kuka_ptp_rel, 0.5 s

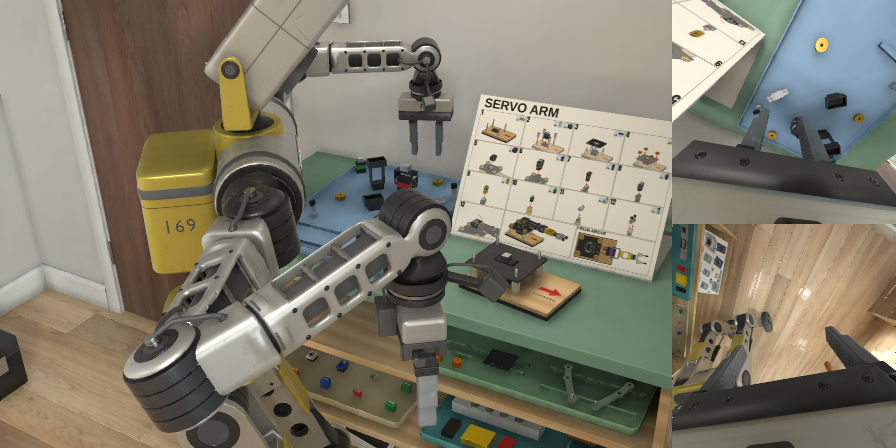R joints 98 110 -74 134 -76 108 -155, 220 -409 249, 0 0 -100, 0 -100 0, 110. L joints 85 83 -86 89 -90 89 -102, 398 499 151, 0 -1 -100, -94 33 -1, 41. Torso joints 415. Base. Camera 90 -1194 876, 5 88 -46, 99 -9 -6

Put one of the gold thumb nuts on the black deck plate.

R: PTP_REL {A1 0.05, A2 -0.03, A3 0.11, A4 -0.04, A5 0.10, A6 0.12, A7 0.02}
L: PTP_REL {A1 -2.44, A2 -11.57, A3 -7.40, A4 -33.44, A5 4.51, A6 -8.62, A7 -37.55}
